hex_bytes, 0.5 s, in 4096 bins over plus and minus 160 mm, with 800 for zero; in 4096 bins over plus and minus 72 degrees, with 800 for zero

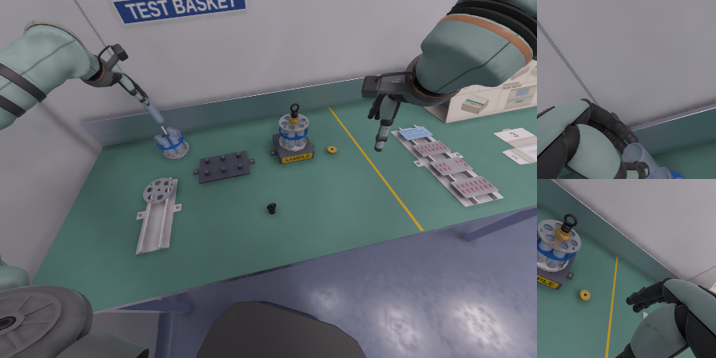R 199 234 290, 0 100 0, 25 0 97, 81, tips 13 -10 103, 18 89 104, 3 90 105. L -382 259 507, 29 94 18, 54 0 -84, 18, tips 13 -23 105, 18 -55 105, 3 -54 106. Base. Camera 464, -5 80 60, 100 6 0

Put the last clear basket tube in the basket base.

8008008008008008000008008008008008008008008008006E56E990683D807755F3E800800800800800800800800800800800800
